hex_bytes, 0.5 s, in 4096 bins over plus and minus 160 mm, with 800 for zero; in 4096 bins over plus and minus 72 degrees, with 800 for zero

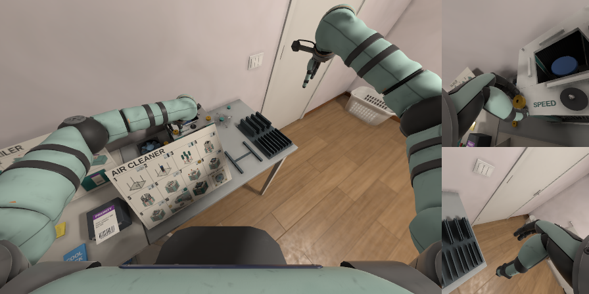R 321 299 541, 0 100 -3, 54 3 84, 69, tips 12 -2 104, 18 80 105, 3 80 105. L -207 514 482, 0 100 0, 92 0 -39, 34, tips 13 -16 105, 18 -63 105, 3 -62 105. Base. Head 0 52. Camera 705, 0 80 61, 100 0 0

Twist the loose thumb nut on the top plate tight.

8007FB7FD8008008002618008008008008008008008008007FB7FD7FA7FF8057FCAFC7FB7B780A80083980980082D80D800800800800800
